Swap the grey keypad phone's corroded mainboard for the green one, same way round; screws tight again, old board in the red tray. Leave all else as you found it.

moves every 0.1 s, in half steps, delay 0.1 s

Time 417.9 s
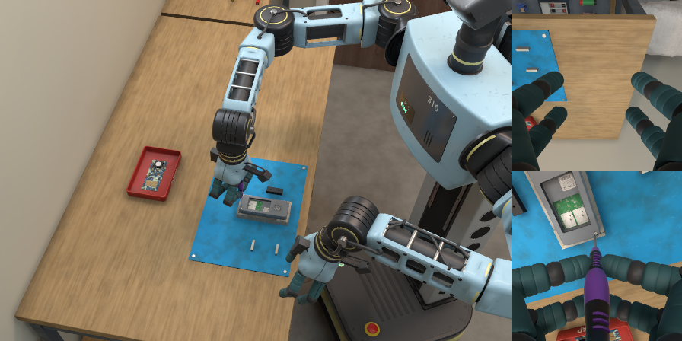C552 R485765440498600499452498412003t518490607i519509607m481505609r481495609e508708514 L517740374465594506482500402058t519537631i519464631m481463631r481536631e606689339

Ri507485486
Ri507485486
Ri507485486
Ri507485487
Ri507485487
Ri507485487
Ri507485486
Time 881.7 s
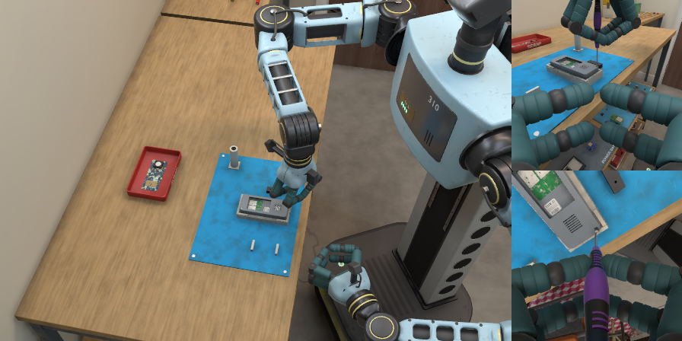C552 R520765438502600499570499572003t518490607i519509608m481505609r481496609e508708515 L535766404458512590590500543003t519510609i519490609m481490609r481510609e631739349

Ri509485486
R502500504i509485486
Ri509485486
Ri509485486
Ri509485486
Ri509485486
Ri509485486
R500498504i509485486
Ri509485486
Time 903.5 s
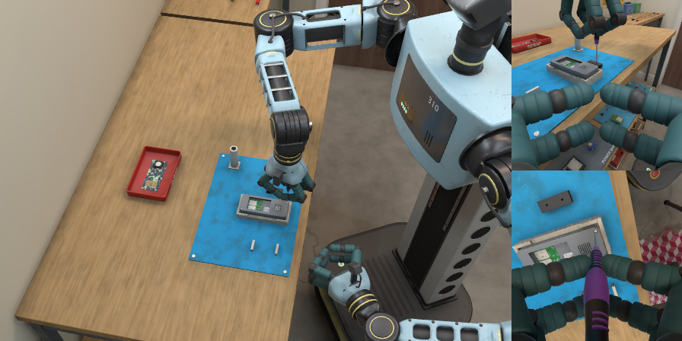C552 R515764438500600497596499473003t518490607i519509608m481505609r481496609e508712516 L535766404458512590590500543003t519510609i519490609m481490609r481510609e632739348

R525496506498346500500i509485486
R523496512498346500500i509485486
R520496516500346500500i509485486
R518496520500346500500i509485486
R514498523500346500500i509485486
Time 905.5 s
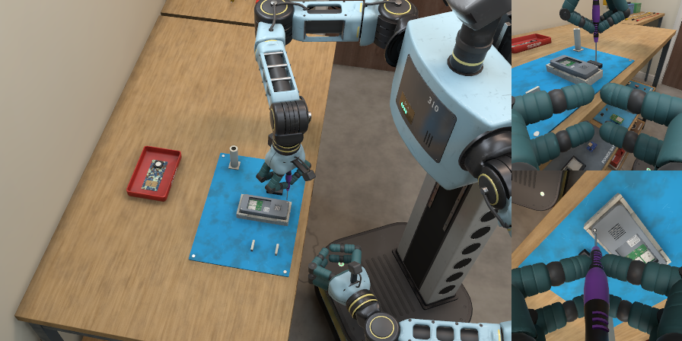C552 R512763445498600501436499424003t518490607i519509608m481505609r481496609e508708521 L535766404458512590590500543003t519510609i519490609m481490609r481510609e632739348

R495498486498398500500i509485486
R497498494498444500500i509485486
Ri509485486
R500498502500494500500i509485486
Ri509485486
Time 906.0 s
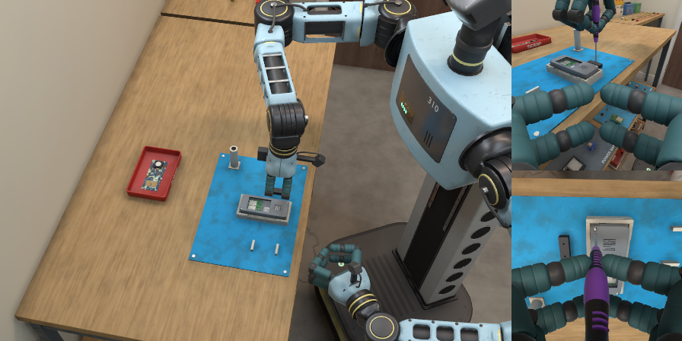C552 R511763443498600499486499401003t518490607i519509608m481505609r481496609e508708520 L535766404458512590590500543003t519510609i519490609m481490609r481510609e632739348

R502500502i509485486
Ri509485486
R502502502i509485486
R504506502i509485486
R504508502i509485486
R504510504i509485486
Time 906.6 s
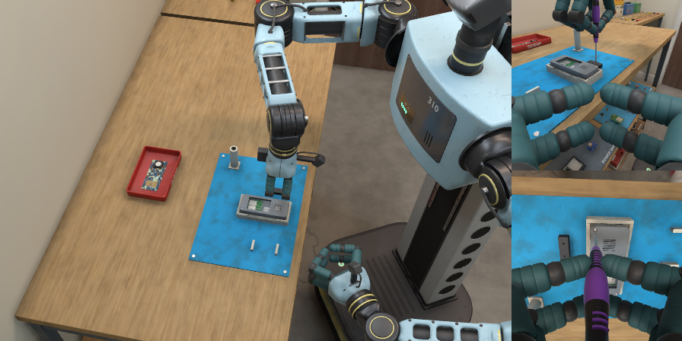C552 R511764443498600499486499401003t518490607i519509608m481505609r481496609e508708520 L535766404458512590590500543003t519510609i519490609m481490609r481510609e632739348

R502508504i509485486
R502508504i509485486
R500506502i509485486
R500506502i509485486
Ri509485486
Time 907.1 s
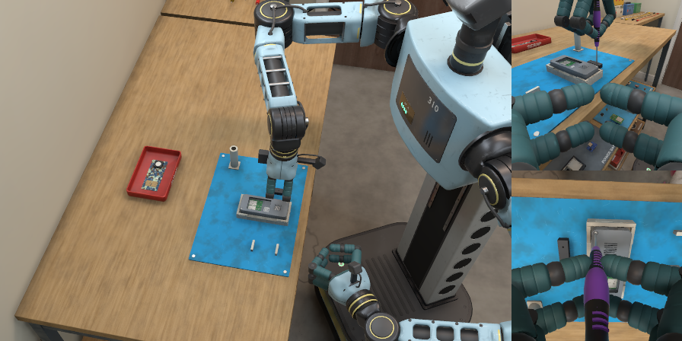C552 R511765443498600499486499401003t518490607i519509608m481505609r481496609e508709520 L535766404458512590590500543003t519510609i519490609m481490609r481510609e632739348

R502502502i509485486
Ri509485486
Ri509485486
Ri509485486
Ri509485486
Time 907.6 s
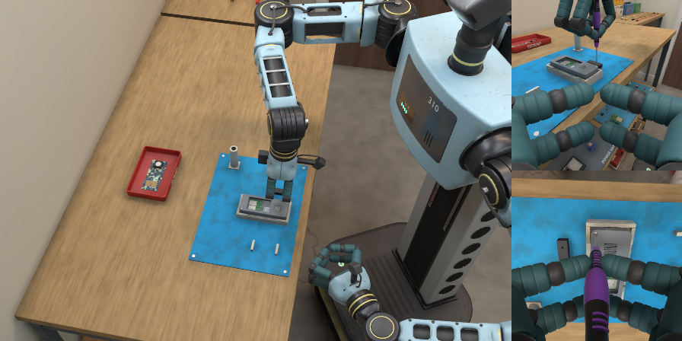C552 R511766443498600499486499401003t518490607i519509608m481505609r481496609e508709520 L535766404458512590590500543003t519510609i519490609m481490609r481510609e632739348

Ri509485486
R500502504500510500500i509485486
R503502510500552500500i509485486
R508502517500600500500i509485486
R512502521500636502500i509485486
R516502523500652502500i509485486
R520502518502656500500i509485486
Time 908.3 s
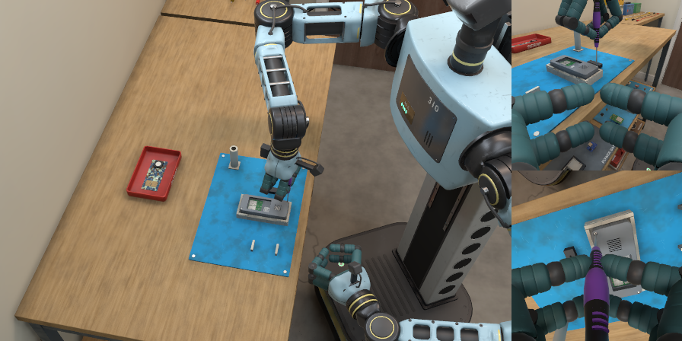C552 R512766445498600500439499421003t518490607i519509608m481505609r481496609e508710522 L535766404458512590590500543003t519510609i519490609m481490609r481510609e632739348

R523502514500658500500i509485486e500500504
R525502508500658500500i509485486e500502500
R526502504500660500500i509485486
R526502500500660500500i509485486
R524502494500660500500i509485486
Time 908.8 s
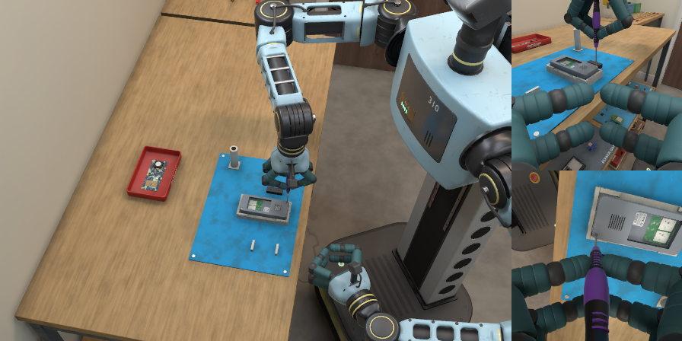C552 R517766447499600502402499518003t518490607i519509608m481505609r481496609e508710522 L535766404458512590590500543003t519510609i519490609m481490609r481510609e632739348

R521502488502658500500i509485486
R519502484502658498500i509485486
R514502481500658498500i509485486
R510502479500660500500i509485486
R504502478500660500500i509485486
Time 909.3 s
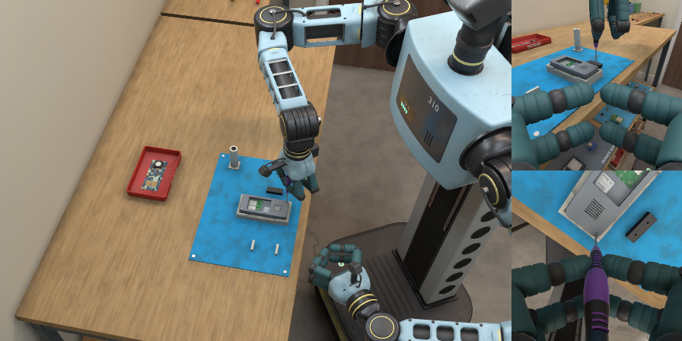C552 R520766444502600501471499596003t518490607i519509608m481505609r481496609e508713519 L535766404458512590590500543003t519510609i519490609m481490609r481510609e632739348

R498502478500660500500i509485486
R492502481500658500500i509485486
R488502483500658500500i509485486
R485502485500658500500i509485486
R481502488500660500500i509485486
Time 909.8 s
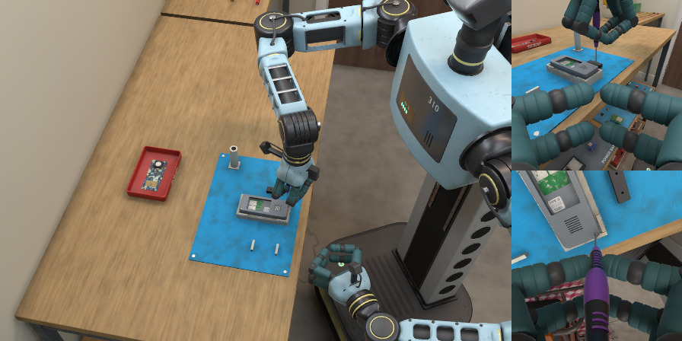C552 R519766439502600499572499570003t518490607i519509608m481505609r481496609e508714516 L535766404458512590590500543003t519510609i519490609m481490609r481510609e632739348

R477502494498660500500i509485486
R476502500498660500500i509485486e501504506
R476502506498658500500i509485486
R477502510500658500500i509485486
R479502516500660500500i509485486
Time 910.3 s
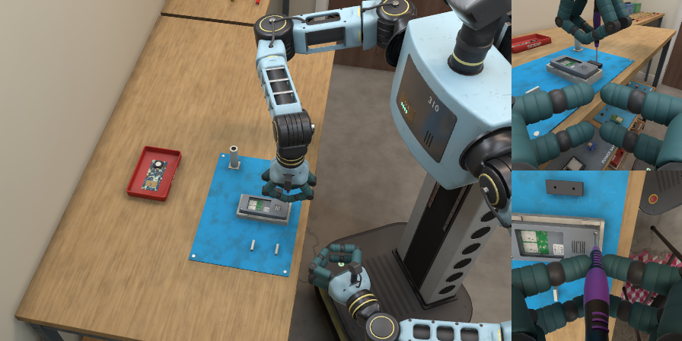C552 R515766438500600497595499468003t518490607i519509608m481505609r481496609e508715516 L535766404458512590590500543003t519510609i519490609m481490609r481510609e632739348

R483502518500648500500i509485486
R489502515500606500500i509485486
Ri509485486
R499502506498524500500i509485486
Ri509485486
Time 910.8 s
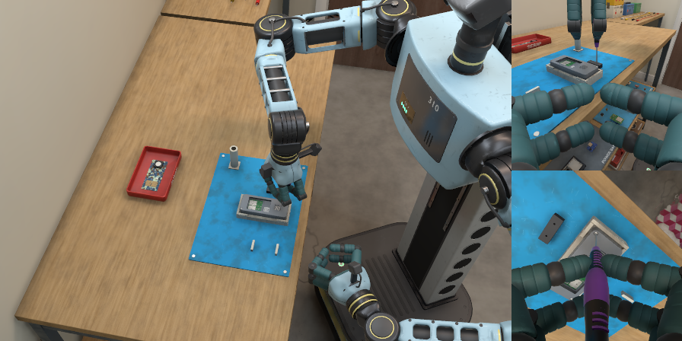C552 R512766440498600498545499411003t518490607i519509608m481505609r481496609e509717518 L535766404458512590590500543003t519510609i519490609m481490609r481510609e632739348

Ri509485486
R500502502i509485486
Ri509485486
Ri509485486
Ri509485486
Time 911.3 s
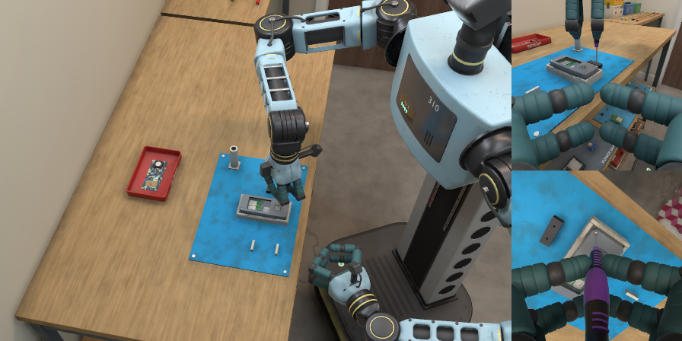C552 R512766440498600498543499410003t518490607i519509608m481505609r481496609e509717518 L535766404458512590590500543003t519510609i519490609m481490609r481510609e632739348

Ri509485486
R500496502i509485486
R502490502500498500500i509485486
R502490500500488500500i509485486
R504490498500472500500i509485486
R508494495500434500500i509485486
R513496491500394500500i509485486
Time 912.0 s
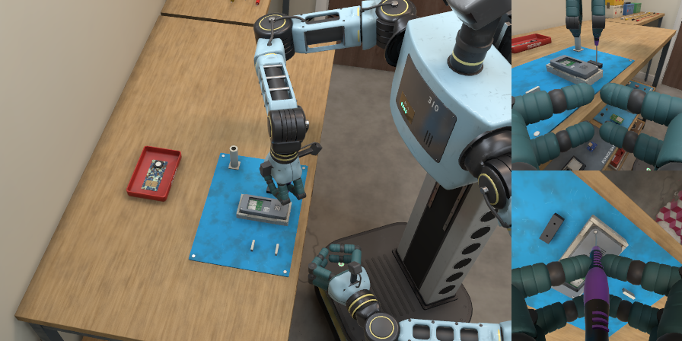C552 R512764440499600498551499414003t518490607i519509608m481505609r481496609e509716517 L535766404458512590590500543003t519510609i519490609m481490609r481510609e632739348

R519496490500366500500i509485486
R521496490500352500500i509485486
R524496494498348500500i509485486
R524496500498346500500i509485486
R525496506498346500500i509485486
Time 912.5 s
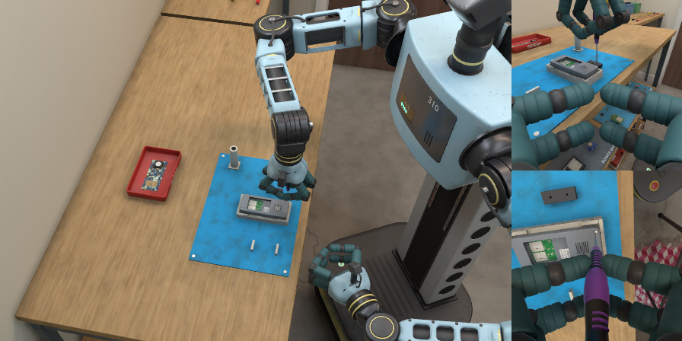C552 R516764438501600498599499490003t518490607i519509608m481505609r481496609e508715515 L535766404458512590590500543003t519510609i519490609m481490609r481510609e632739348

R523496512500346500500i509485486
R522496516500346500500i509485486
R518496519500346500500i509485486
R514498521498346500500i509485486
R510498525498346500500i509485486
